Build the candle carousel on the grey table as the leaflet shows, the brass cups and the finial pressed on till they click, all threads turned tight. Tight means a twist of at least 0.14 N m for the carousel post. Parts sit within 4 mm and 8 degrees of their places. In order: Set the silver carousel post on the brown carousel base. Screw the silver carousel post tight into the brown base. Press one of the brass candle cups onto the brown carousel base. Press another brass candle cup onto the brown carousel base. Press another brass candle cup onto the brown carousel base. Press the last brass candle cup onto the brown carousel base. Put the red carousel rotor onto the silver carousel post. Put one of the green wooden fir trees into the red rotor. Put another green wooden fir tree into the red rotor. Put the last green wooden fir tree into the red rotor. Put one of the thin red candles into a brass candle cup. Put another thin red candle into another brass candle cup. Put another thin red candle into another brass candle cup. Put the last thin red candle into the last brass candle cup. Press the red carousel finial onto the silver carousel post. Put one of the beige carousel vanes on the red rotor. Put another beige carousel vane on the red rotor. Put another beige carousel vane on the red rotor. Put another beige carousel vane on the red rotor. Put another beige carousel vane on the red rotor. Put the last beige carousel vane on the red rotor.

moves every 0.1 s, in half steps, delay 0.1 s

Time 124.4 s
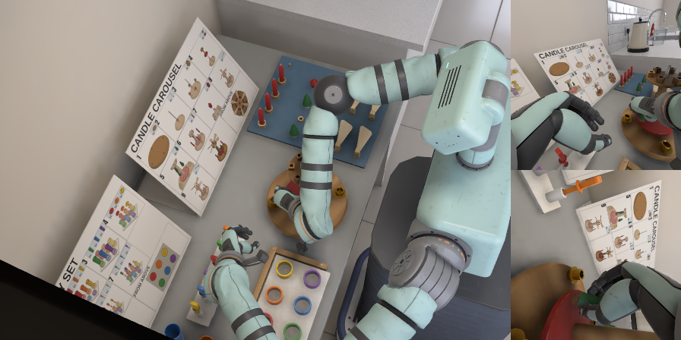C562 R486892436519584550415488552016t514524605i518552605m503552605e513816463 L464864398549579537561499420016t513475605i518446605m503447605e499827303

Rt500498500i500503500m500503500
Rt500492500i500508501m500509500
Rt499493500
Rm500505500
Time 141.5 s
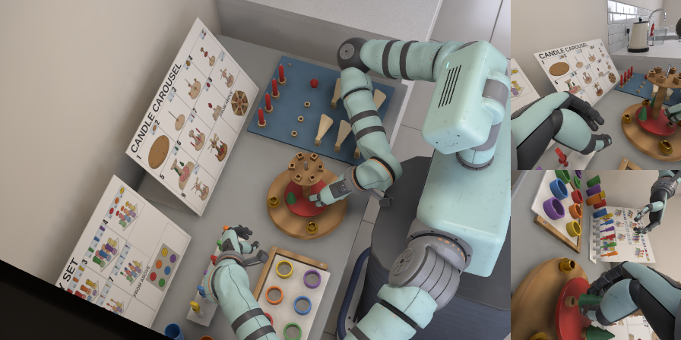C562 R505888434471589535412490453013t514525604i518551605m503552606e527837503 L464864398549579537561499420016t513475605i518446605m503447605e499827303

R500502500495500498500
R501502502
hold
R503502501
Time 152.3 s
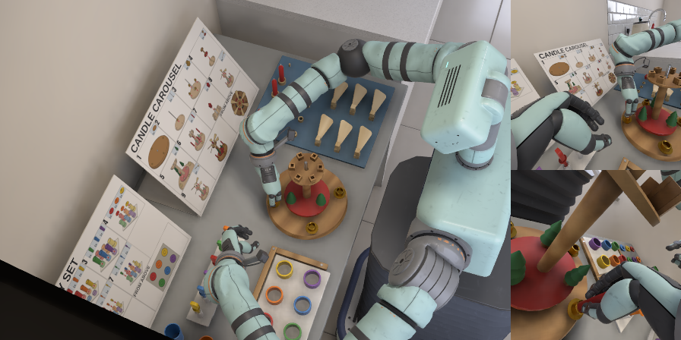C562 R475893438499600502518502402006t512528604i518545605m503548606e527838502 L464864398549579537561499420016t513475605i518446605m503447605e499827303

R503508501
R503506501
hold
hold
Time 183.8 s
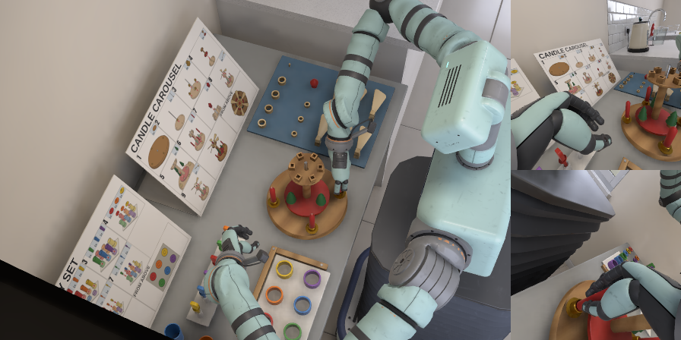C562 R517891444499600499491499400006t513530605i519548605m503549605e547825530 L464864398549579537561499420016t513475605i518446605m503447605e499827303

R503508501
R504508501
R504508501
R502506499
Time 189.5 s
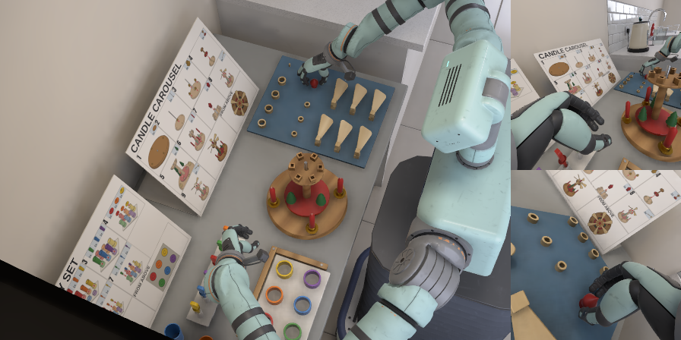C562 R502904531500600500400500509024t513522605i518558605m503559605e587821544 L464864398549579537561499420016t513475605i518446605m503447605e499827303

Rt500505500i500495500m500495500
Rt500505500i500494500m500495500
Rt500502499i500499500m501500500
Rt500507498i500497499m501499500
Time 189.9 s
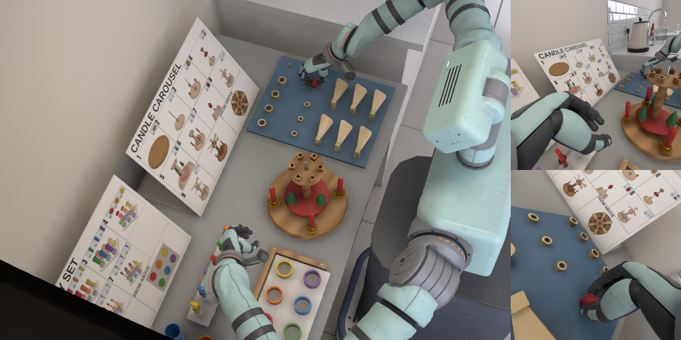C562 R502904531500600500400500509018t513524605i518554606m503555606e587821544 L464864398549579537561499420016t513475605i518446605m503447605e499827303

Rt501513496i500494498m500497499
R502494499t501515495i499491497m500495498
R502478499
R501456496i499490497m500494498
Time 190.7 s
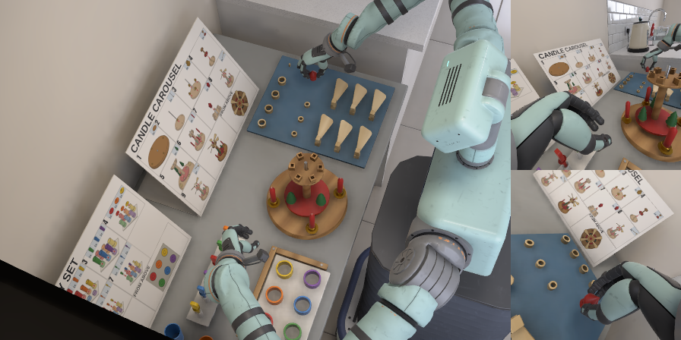C562 R501887526500600501400500509016t513526604i517554605m503555605e589813545 L464864398549579537561499420016t513475605i518446605m503447605e499827303

R484404414499488498500
R484408408499474498500
R487414403500460500500
R488418400500450500500
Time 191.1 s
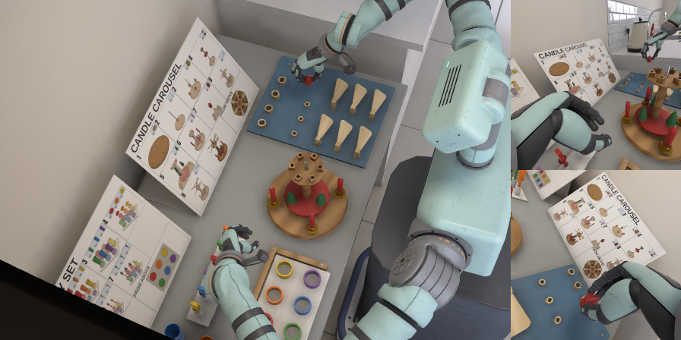C562 R498865504500600501400500491016t513526604i517554605m503555605e583804544 L464864398549579537561499420016t513475605i518446605m503447605e499827303

R488422396498442501500
R489424393497438499500
R491428391499434498500
R493434386500432500500
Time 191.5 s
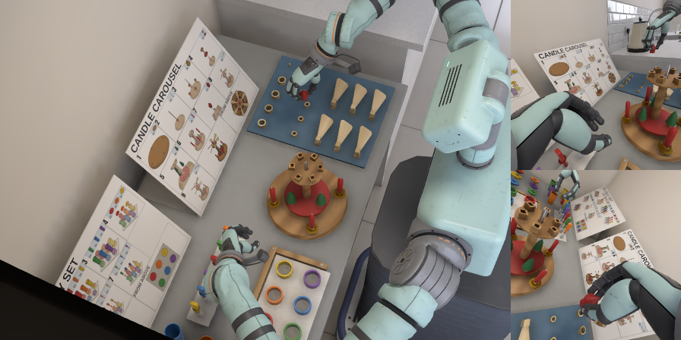C562 R495851485500600501411501454016t513526604i517554605m503555605e574802543 L464864398549579537561499420016t513475605i518446605m503447605e499827303

R496444382498434501500
R499454379497436499500
R504472380497444499500
R506492387498454501500
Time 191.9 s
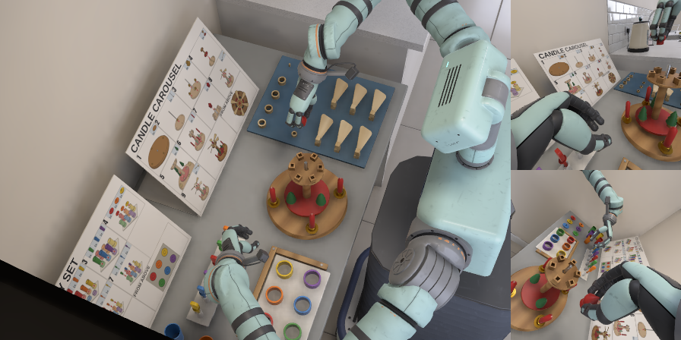C562 R495840456500600501447501415016t513526604i517554605m503555605e549802534 L464864398549579537561499420016t513475605i518446605m503447605e499827303

R509514412498466501500
R510530439498476501500
R508534468498486501500
R505528490498494501500
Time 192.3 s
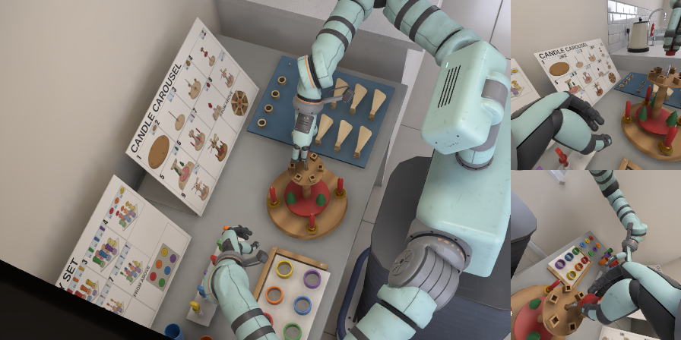C562 R496845442500600501464501407016t513526604i517554605m503555605e539806527 L464864398549579537561499420016t513475605i518446605m503447605e499827303

R504516499
R503504501
hold
hold
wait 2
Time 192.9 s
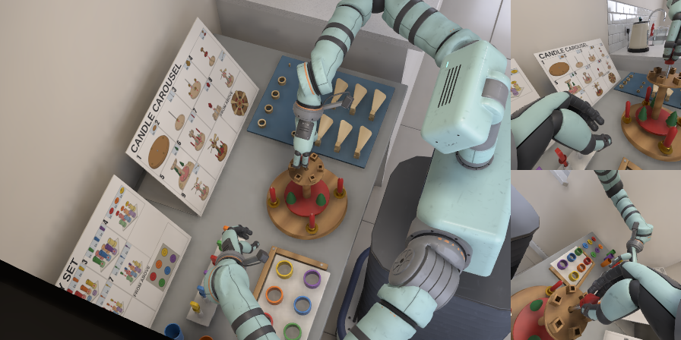C562 R496848441500600500465500406016t513526604i517554605m503555605e538809526 L464864398549579537561499420016t513475605i518446605m503447605e499827303

R504498505
hold
hold
hold
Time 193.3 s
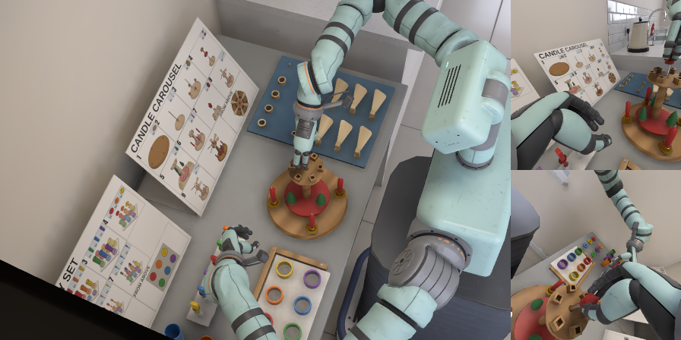C562 R496848441500600500465500406016t513526604i517554605m503555605e539809527 L464864398549579537561499420016t513475605i518446605m503447605e499827303

R504498501497500503500t502521492i500486495m501492496
R505498502491500505500t503528488i499481492m501489495
R506500504491500505500
R505500502495500504500
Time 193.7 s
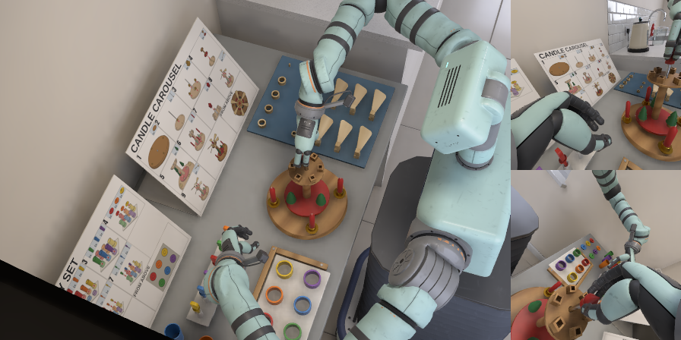C562 R496848442497600496465495406015t513527604i517553605m503554605e541811528 L464864398549579537561499420016t513475605i518446605m503447605e499827303

R504500501
R503502501
R502504499
R502506499
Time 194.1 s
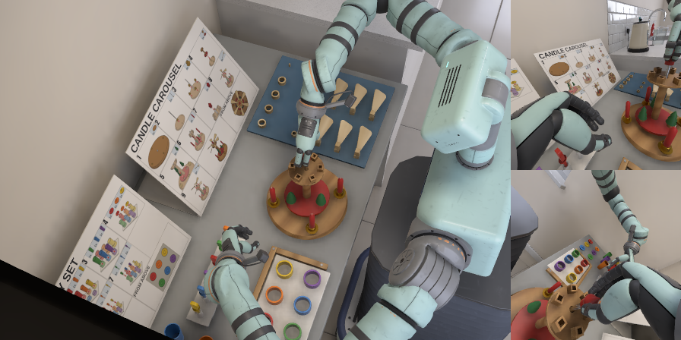C562 R496849442496600495465494406015t513526604i516553605m503554605e541812529 L464864398549579537561499420016t513475605i518446605m503447605e499827303

R503506501
R503506501
R503506501
R503506501
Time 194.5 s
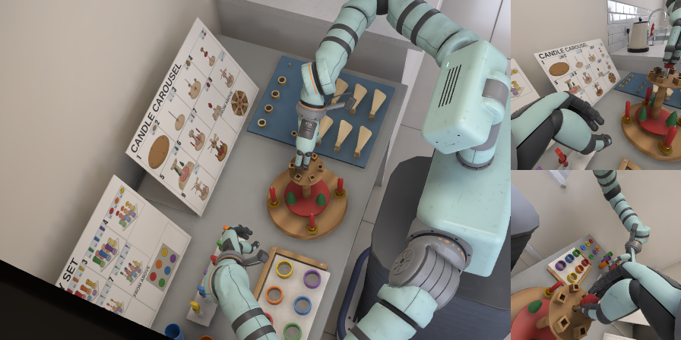C562 R496851442496600495465494406015t513526604i516553605m503554605e541813529 L464864398549579537561499420016t513475605i518446605m503447605e499827303

R503508501
R501512502
R501512502
hold
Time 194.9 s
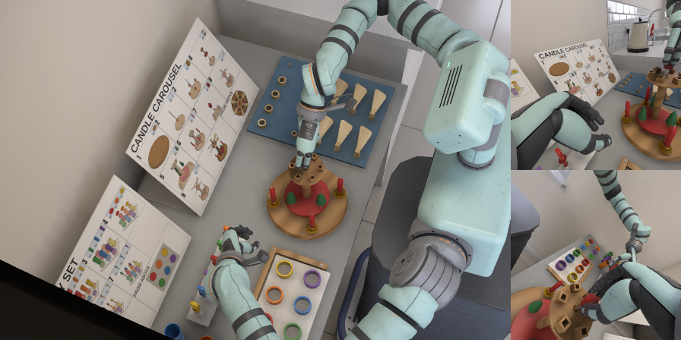C562 R497851441496600495466494406014t513526604i516553605m503554604e542814529 L464864398549579537561500420016t513475605i518446605m503447605e499827303

hold
R499504504t501515495i501491497m500495498
R499500504t499500500i500499500m500499500
Rt500499500i499501500m500501500
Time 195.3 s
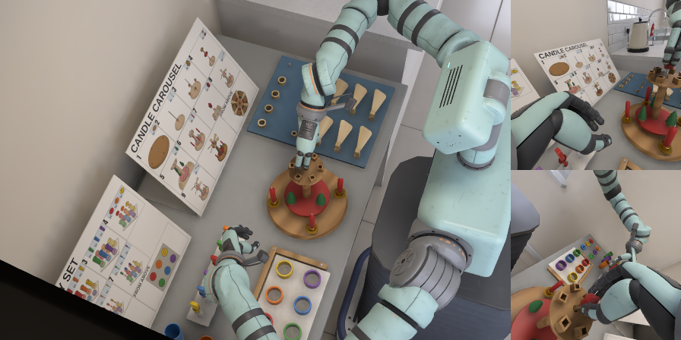C562 R496851442496600495466494406016t513526604i517554605m503555605e542814529 L464864398549579537561499420016t513475605i518446605m503447605e499827303

Rt500498500i499501500m500501500
Rt500498500i499501500m500502500
Rt500498500i500501500m500502500
Rt500491500i500508500m500508500
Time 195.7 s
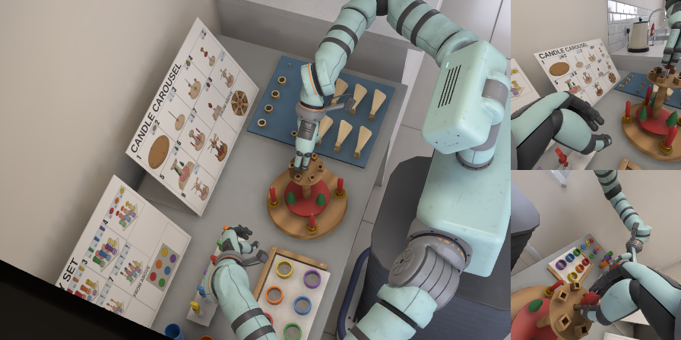C562 R496852442496600495465494406021t513523605i516558605m503557605e542814529 L464864398549579537561499420016t513475605i518446605m503447605e499827303

Rt500491500i501510500
R504494501i502508500m501505501 L503494501
R504482499i501501500e501480497 L503482501e499490504
R504466499501500502500i501498500e505460496 L504466501e502476506
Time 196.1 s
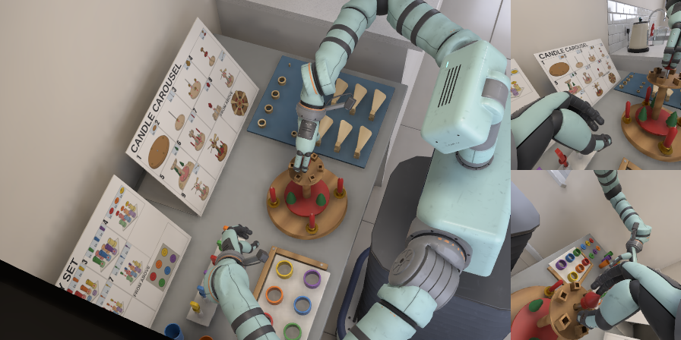C562 R496850442496600495465494406038t513515605i517566605m503564605e542812529 L464862398549579537561499420016t513475605i518446605m503447605e499826303

R504454501e507448495 L504452501e504464505
R504448501e507446495 L504446501e502462506
R503448501e504450494 L502448499e502462506
R503456501e504458494 L500456500e502464506
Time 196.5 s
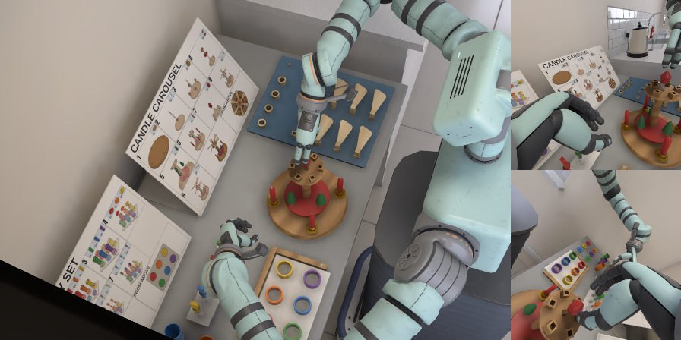C562 R497839442496600496465494406037t513515605i518564606m504564606e543800528 L464851398549579537561499420016t513475605i518446605m503447605e500817304

R501464502e505462496 L501462502e502468506
R501466502e505464496 L503466501e502470506
R503472501e504470494 L503474501e503474508
Re502484495 Le501486508
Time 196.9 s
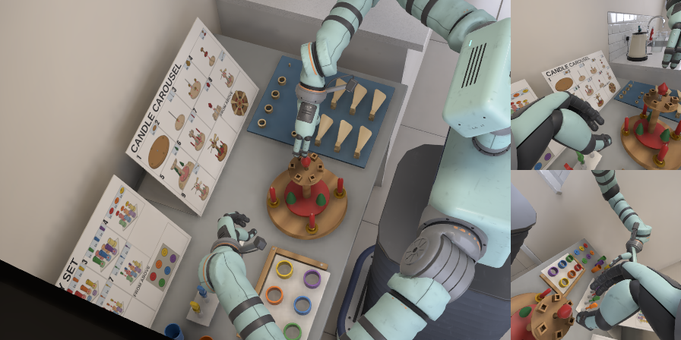C562 R496833442496600496465494406037t513515605i518564606m504564606e544794527 L464845398549579537561499420016t513475605i518446605m503447605e500812304

hold
hold
hold
hold
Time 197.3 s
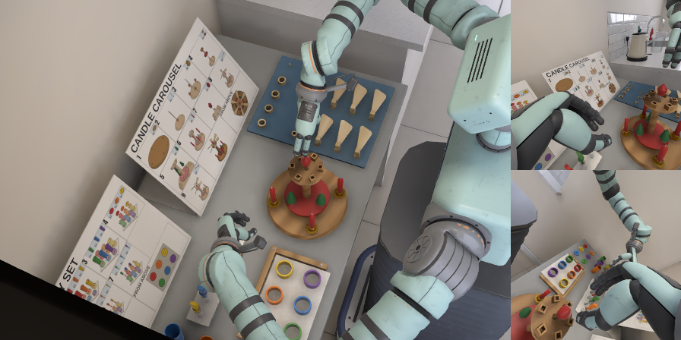C562 R496833442496600496465494406037t513515605i518564606m504564606e545792527 L464845398549579537561499420016t513475605i518446605m503447605e501810305

R503496501
Rt500497501i499503501m500496498
Rt500490501i498512501m500485489
Rt500482500i496519500m501474473
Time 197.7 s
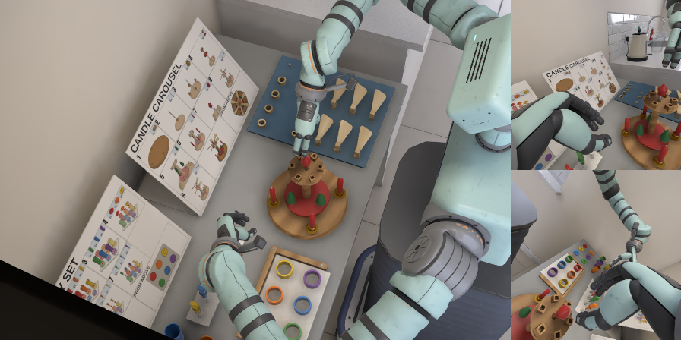C562 R496832442496600496465494406040t513511605i517569607m503558602e545792527 L464844398549579537561499420016t513475605i518446605m503447605e501810305

Rt500479498i496519498m502479465
Ri497512497m501489473
Rm501499486
Rm500499493
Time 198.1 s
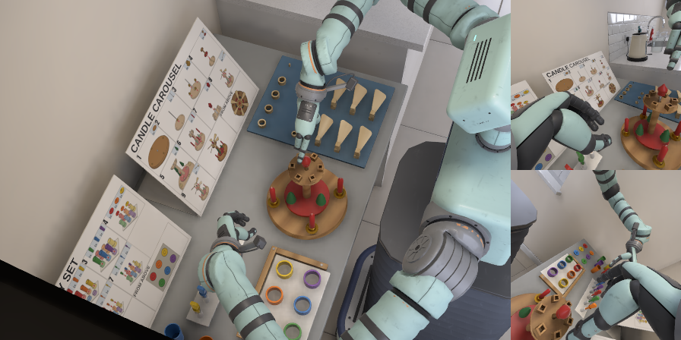C562 R496832442496600496465494406059t512491604i513588604m505537566e545792527 L464844398549579537561499420016t513475605i518446605m503447605e501810305

hold
hold
Rm500500499
R507502502499498498500t500503501i500492501
R517516505500492500500t500509501i500487501
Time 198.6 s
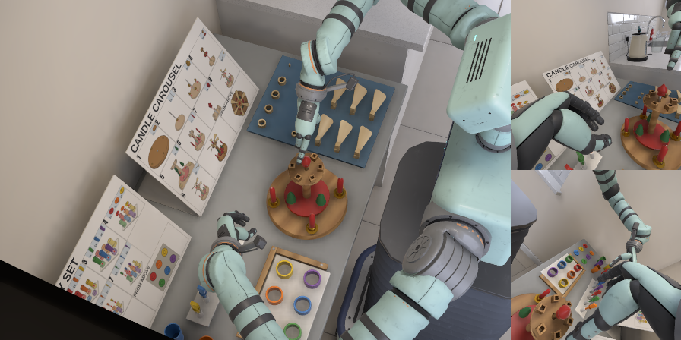C562 R496833442496600496466494406060t512490603i513588604m505536563e545792527 L464844398549579537561499420016t513475605i518446605m503447605e501810305

R527534511500482500500t500511501i500485501
R545556520503466501500t500512500i500487500
R558576526503452501500t500510500i500487500
R564588530503438501500t500511500i500488500
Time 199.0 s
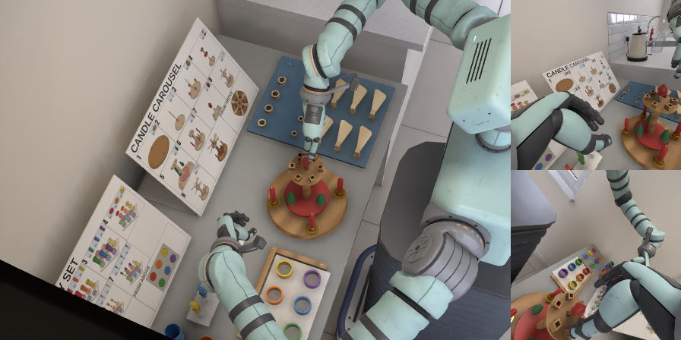C562 R502841444496600496480495402040t513501605i513572605m505536562e548798529 L464844398549579537561499420016t513475605i518446605m503447605e501810305

R563594535503428501500t500511500i500495500
R560594538503424501500t500510500i500495500
R553592543503422501500t500509500
R546590552503420503500t500502499i500493499m500500499
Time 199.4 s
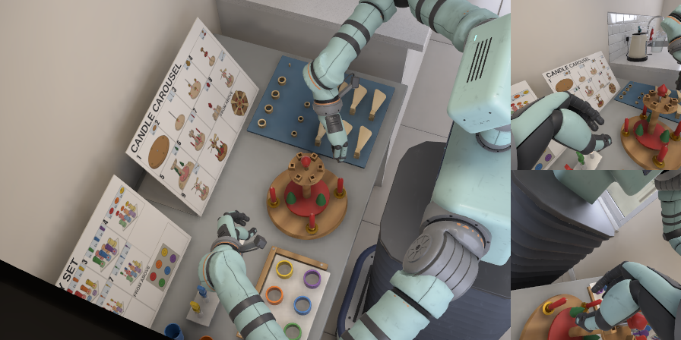C562 R517864453497600495538497407021t513515605i513561605m505536562e555812528 L464844398549579537561499420016t513475605i518446605m503447605e501810305

R542590557503422503500i500499500m500501500
R537590563503428503500t500501500i500499500m500500501
R535584562503436503500t501512498i501490498m500500499
R530570555503450501500t500500501i500501500m500500499
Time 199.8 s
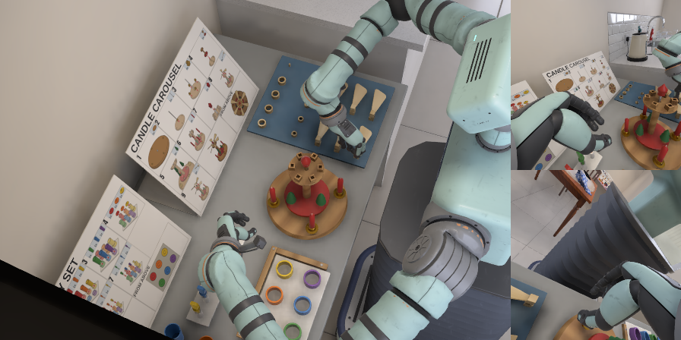C562 R525884465498600494581498442017t513518604i513558605m505537563e556820526 L464844398549579537561499420016t513475605i518446605m503447605e501810305

R524554543503466501500t500500501m500500501
R519540529501478502500m500500501
R513524519501488502500
R506510511
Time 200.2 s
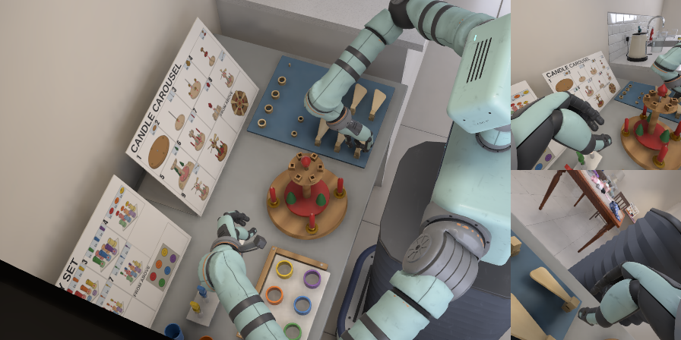C562 R530896474499600493593499463015t513520605i513558605m505537563e559824525 L464844398549579537561499420016t513475605i518446605m503447605e501810305

hold
hold
hold
hold
R500510500
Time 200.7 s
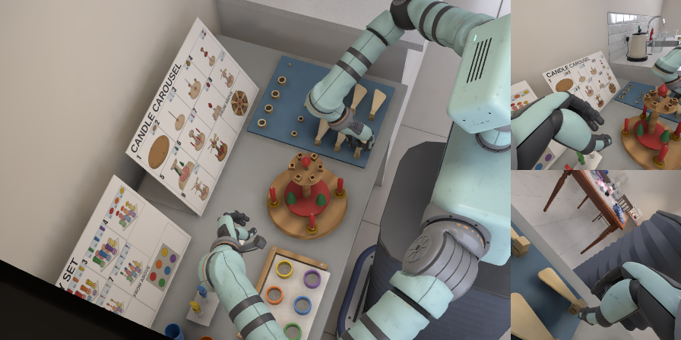C562 R530897474498600494593499463015t513520605i513559605m505537563e559824525 L464844398549579537561499420016t513475605i518446605m503447605e501810305

R500524500501500502500
R500524500
R501518497t500506499i500498500
R502510499t500508499i500496500
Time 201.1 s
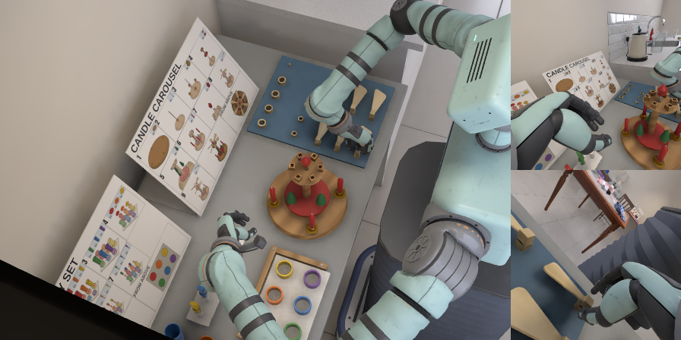C562 R530902474498600494593500463014t513521605i513559605m505537563e559827523 L464844398549579537561499420016t513475605i518446605m503447605e501810305

hold
Rt500504500i500496500
Rt500503500i500496500
Rt500503500i500496500
